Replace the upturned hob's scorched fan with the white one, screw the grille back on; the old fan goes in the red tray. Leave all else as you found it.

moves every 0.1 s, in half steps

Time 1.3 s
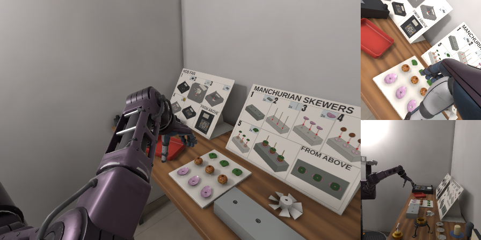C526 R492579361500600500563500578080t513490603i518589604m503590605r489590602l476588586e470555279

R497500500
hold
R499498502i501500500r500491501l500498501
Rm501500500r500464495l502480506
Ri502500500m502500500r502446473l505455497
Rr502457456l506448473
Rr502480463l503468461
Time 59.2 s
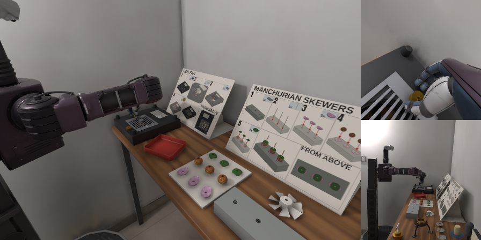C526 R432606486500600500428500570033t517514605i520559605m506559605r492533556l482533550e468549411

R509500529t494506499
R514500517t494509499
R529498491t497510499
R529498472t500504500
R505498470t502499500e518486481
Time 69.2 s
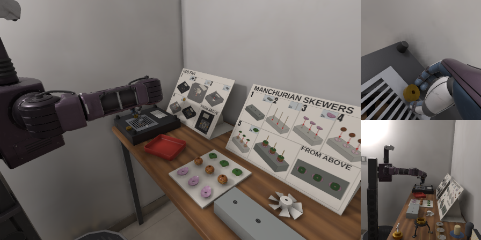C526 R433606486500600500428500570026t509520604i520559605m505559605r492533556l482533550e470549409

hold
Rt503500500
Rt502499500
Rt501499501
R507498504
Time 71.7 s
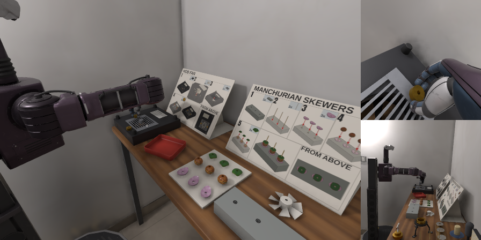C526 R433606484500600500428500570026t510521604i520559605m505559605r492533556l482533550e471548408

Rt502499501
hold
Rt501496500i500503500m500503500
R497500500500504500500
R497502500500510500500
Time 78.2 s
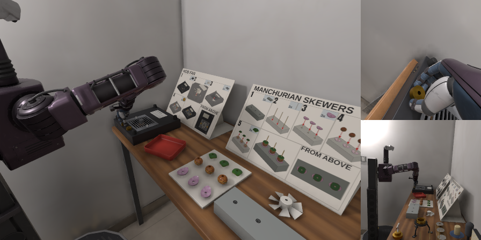C526 R421608465500600500440500580020t512522604i520555605m505555605r492536547l482535543e473532402

Rt500498500i500502500m500502500
Rt500496500i500504500m500504500
R497500500t500493500i500509499m500508500r500500501l500500501
Rr500499504l500500503
Rt500497500i500504500m500504500r500499503l500499503
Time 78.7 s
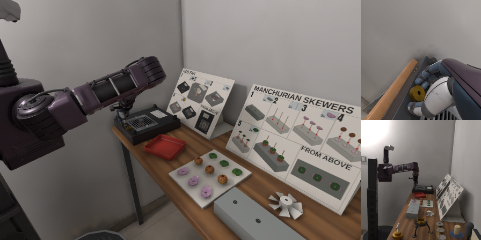C526 R421608465500600500440500580034t512516605i520563605m505563605r492535549l482535544e473532402

Rr500499505l501498504
Rt501500500r500499504l500499503
Rr500499504
Rl500500501
Rl501499502
hold
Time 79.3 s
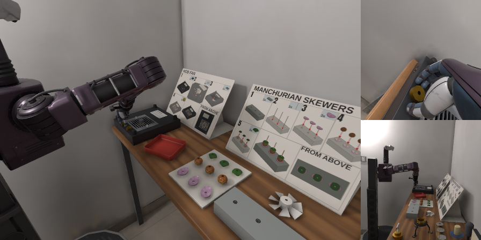C526 R421608465500600500440500580036t513515605i520563605m505564605r492534555l482533549e473532402

R497494500t500498500i500502500m500502500
R500472500503500497500
R504452501504502493500
R517452504510502485500
R530466507515502479500
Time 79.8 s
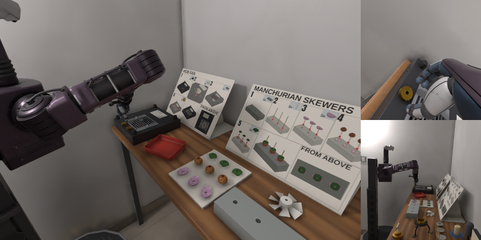C526 R424599466508600505441500581040t513513605i520565605m505565605r492534555l482532550e473526400

R542482509518502476500
R545494512518504473500
R545500512518504473500
R545500512519504472500
R545500512521502473500
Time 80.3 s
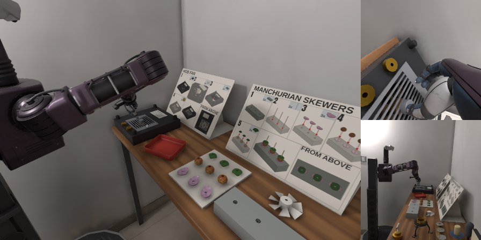C526 R437598469531593521443500582040t513513605i520565605m505565605r492534555l482532550e475527396

R542498512518502476500
R523500507511502483500
R509500502
hold
hold
R496498499
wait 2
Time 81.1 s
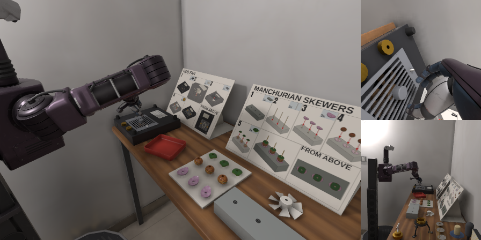C526 R442598471540588527444500583040t513513605i520565605m505565605r492534555l482532550e477530394

R496500499
hold
hold
R497498500
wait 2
R497516500
R500534500e502520507
R500538500e502522507
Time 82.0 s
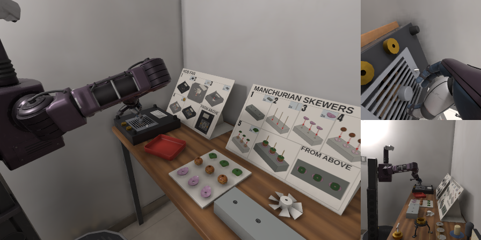C526 R442602471540588527444500583040t513513605i520565605m505565605r492534555l482532550e477532395

R497530500e503524505
R497520500
R497512500500500500500
R498506499
hold
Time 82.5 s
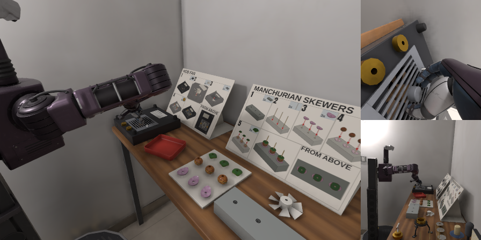C526 R442606471540588527444500583040t513513605i520565605m505565605r492534555l482532550e478536396

hold
Rt500507500i500494500m500494500
Rt500513500i500488500m500488500
Ri500488500m500488500
Rt500504499i499498499m500499499
Rt501510497i499496498m500497498r500500499l500501499
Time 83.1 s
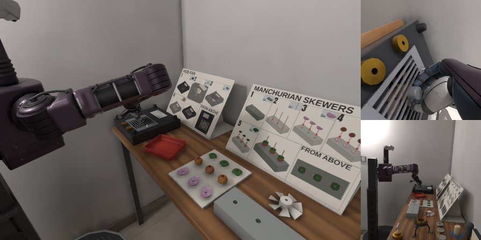C526 R442606471540588527444500583021t513522605i520556606m505556605r492534555l482532550e478536396

Rt502518494i499492497m500493497r500500497l500500498
Rt502521493i499489497m499490497
Rt502519493l501500498
Rt502520493i498489497m499490496r500500498l501500498
Rr500500498
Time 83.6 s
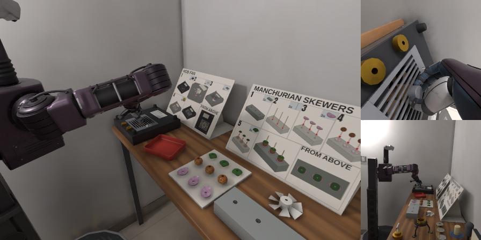C526 R442606471540588527444500583018t513525604i520556605m505556605r492533552l483533547e478536396

Rr500500498l500500498
hold
Rt501520493r500500498l500500498
hold
R499500502
hold
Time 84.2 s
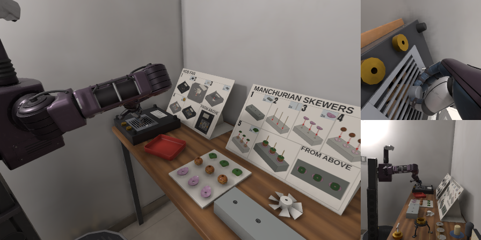C526 R442606471540588527444500583018t512524604i520555605m504556605r492533549l483533544e478536396

Rr499501499l500501499
hold
hold
R498488499
R498476499
R500464503r500501499l500501499
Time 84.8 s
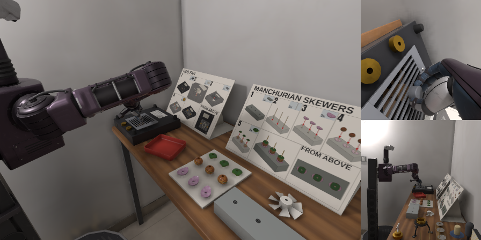C526 R442603471539588527444500583018t512525604i520555605m504556605r491534548l482534544e478534395

R507460511
R528472535
R549492557
R558502571
R560506572r500501500e479500534
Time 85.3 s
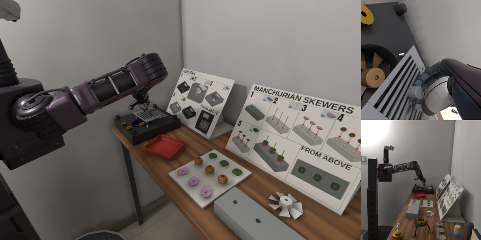C526 R453600483539588526444500583018t512525604i520555605m504556605r492535547l482535543e474529398

R561504570e484520534
R558504565e491540529
R536502541e497534516
R513500516
hold
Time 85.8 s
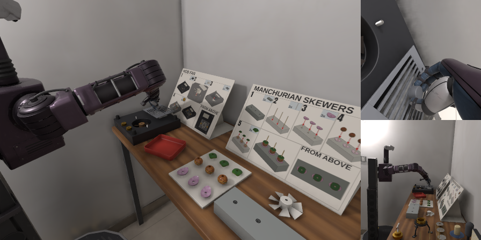C526 R463600494539588526444500583018t512525604i520555605m504556605r492536547l482535543e472534404

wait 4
R498500499
hold
hold
hold
R495516496499500504500
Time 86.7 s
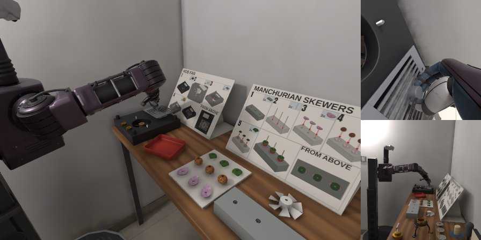C526 R463601494540588527444500583018t512525604i520555605m504556605r492536547l482535543e472535404

R495532496496502507500
R497530497498502506500
R496518499
hold
hold
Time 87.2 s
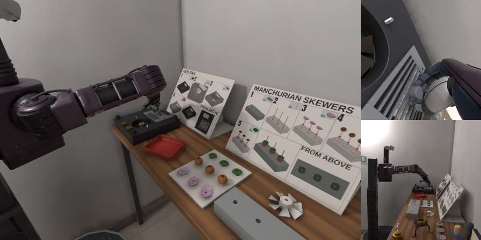C526 R463606493536590525445499583018t512525604i520555605m504556605r492536547l482535543e472539405

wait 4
R497498500
hold
hold
Rt501510497i499494498m500495498
Rt500499500i500499500m500499500
Rt500498500i500502500m500502500
Rt500497500i500505500m500504500
Rt500491500i500510500m500510500r500500501l500500501
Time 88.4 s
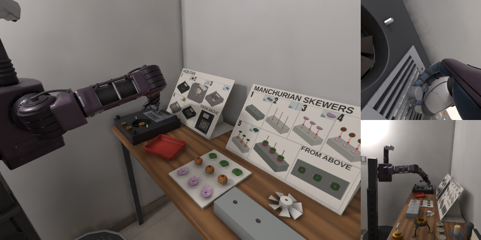C526 R463606494536590525445499583023t512522604i520558605m504558605r492536547l482535543e472538405

Rt501491500r500497503l500499504
Ri500505500m501505500r500499505
Rr500499503l500499502
Rr500500502l501498503
Rr500501503l501499503
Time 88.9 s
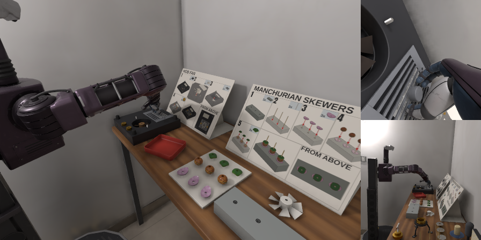C526 R463606494536590525445499583040t513513604i520565605m505566605r492534552l482533547e472538405

Rr500501503l501499502
Rl500500501
Rr500500501l500500501
hold
Rr500499501
R497494500t500498500i500503500m500503500
R494472495
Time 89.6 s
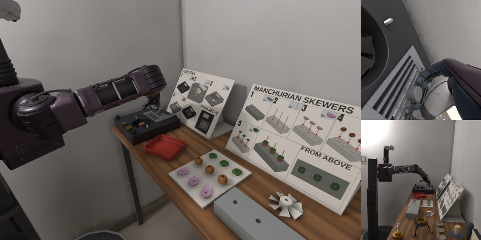C526 R463606493536590525445499583042t513512604i520567605m505567605r492534555l482532550e472538405

R485450484i500502500
R466460463500500497500
R446484443
R436502433500500497500
R435506431501500498500
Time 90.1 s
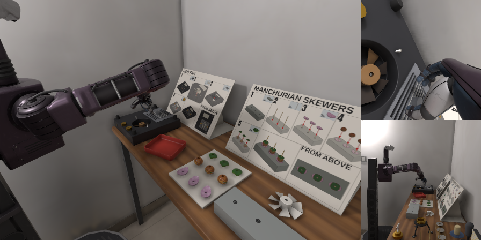C526 R452600481538589526445500583045t513511604i520568605m505568605r492534555l482532550e476533398

R435506431503500497500
R438504437e510512485
R460504461
R485502484498500499500
R497502497
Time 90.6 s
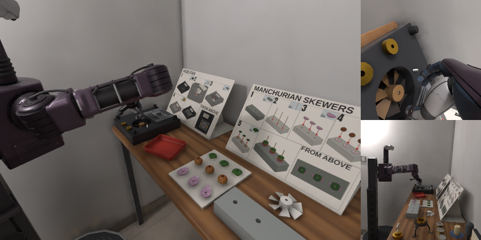C526 R442601471540588526445500583045t513511604i520568605m505568605r492534555l482532550e479536394

hold
hold
R497524500500502500500
R497550500498504499500
R497556500
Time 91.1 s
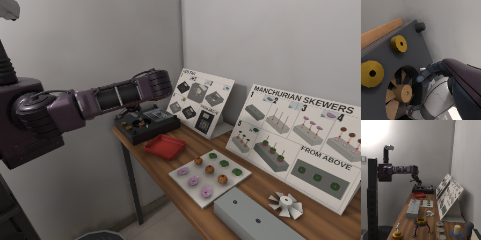C526 R442607471540588525446501584045t513511604i520568605m505568605r492534555l482532550e479540395

R497546500
R497530500
R498516499
hold
hold
R497500500
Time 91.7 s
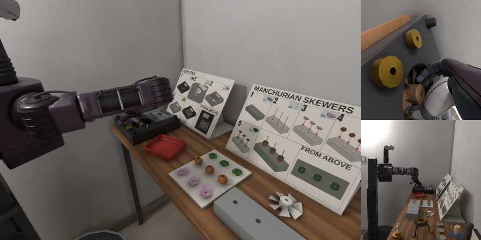C526 R442613471540588525446501584045t513511604i520568605m505568605r492534555l482532550e479546396

Rt500512500i500488500m500489500
Rm500488500
Rt500512500i500488500m500488500
Ri499500500m500495500
Rt501508498i499496499m500497499r500500499
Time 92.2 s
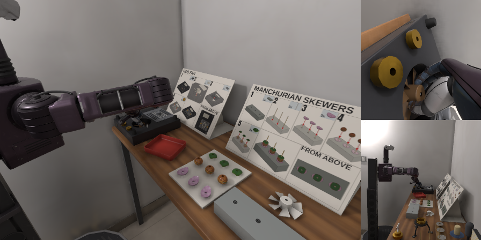C526 R442613471540588525446501584027t512519605i520559606m506558606r492534555l482532550e479546396

Rt502518495i499492498m499493497r500500498l500501498
Rt503526491i499486496m499488495r500500497l501500498
Rt502524491l501500498
Rt502526491i498485496m500486495r500500498l501500498
Rr500500498
